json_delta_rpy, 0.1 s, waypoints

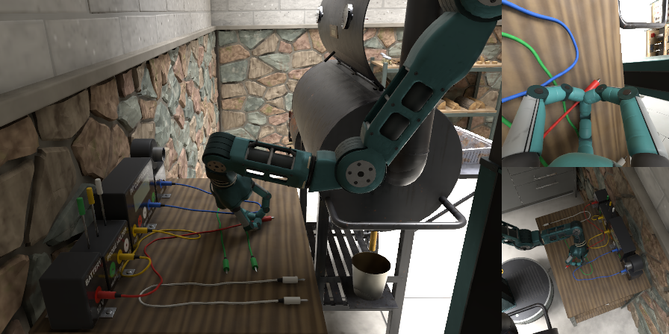R 404 -193 887, -56 -16 -81, -63 72 29, 0, tips 0 -10 137, 4 3 134, -9 5 137. Base. Camera 493 626 1354, -8 -93 -37, -100 9 -2

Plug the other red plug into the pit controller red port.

{"arm": {"position": {"x": 0.0, "y": 0.0, "z": 10.0}, "rotation": {"roll": 1.0, "pitch": 1.0, "yaw": -6.0}, "grip": 0.15, "thumb": {"thumb_x": 0.0, "thumb_y": 23.8, "thumb_z": -22.4}, "index": {"index_x": -25.0, "index_y": -15.0, "index_z": -30.1}, "middle": {"middle_x": 28.9, "middle_y": -17.0, "middle_z": -35.4}}, "base": {"forward": -0.3, "left": 0.0, "turn_left": 0.0}}
